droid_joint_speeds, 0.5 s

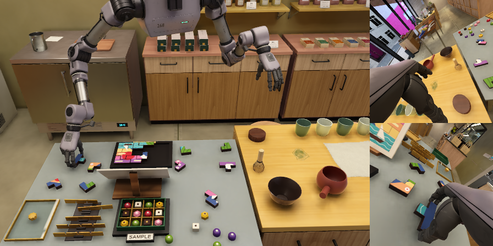R joints -36 40 84 -4 -22 68, 247 -575 20, 0 0 -100, 84 -55 0, 73, tips 15 1 124, 24 89 126, 5 90 125, -11 40 66, -27 38 59. L joints -1 22 137 17 -97 16, 419 321 311, 0 0 -100, -100 0 0, 96, tips 15 12 123, 26 -105 124, 5 -106 125, -16 -106 122, -40 -102 103. Torso joints 607. Base. Camera 1419 -512 953, -76 32 -57, 40 92 -1

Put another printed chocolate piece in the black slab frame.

[-0.07, 0.07, 0.08, -0.02, -0.03, 0.09, 0.42, 0.000, 0.014, 0.000, 0.000, -0.013, 0.000, 0.000, -0.009, 0.000, 0.000, 0.000, -0.010, 0.000, 0.000, -0.007, 0.00, 0.00, 0.00, 0.00, 0.00, 0.00, 0.00, 0.000, 0.000, 0.000, 0.000, 0.000, 0.000, 0.000, 0.000, 0.000, 0.000, 0.000, 0.000, 0.000, 0.000, 0.000, 0.000, 0.000, 0.000, 0.000]
